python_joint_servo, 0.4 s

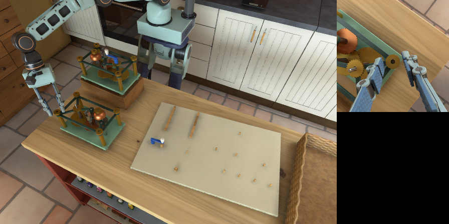R joints 17 68 4 37 16 68 -72, 756 -121 963, 21 26 -94, 77 -64 0, 38. Torso joints 402. Base. Camera 1120 558 1703, -58 -26 -77, -42 91 1
arm.servo_j([0.302, 1.179, 0.061, 0.647, 0.279, 1.191, -1.250])
arm.gripper.move(0.038)
torso.move(0.402)
base.move(0.000, 0.000, 0.000)

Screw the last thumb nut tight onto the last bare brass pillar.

arm.servo_j([0.269, 1.088, 0.001, 0.831, 0.325, 1.039, -1.079])
arm.gripper.move(0.015)
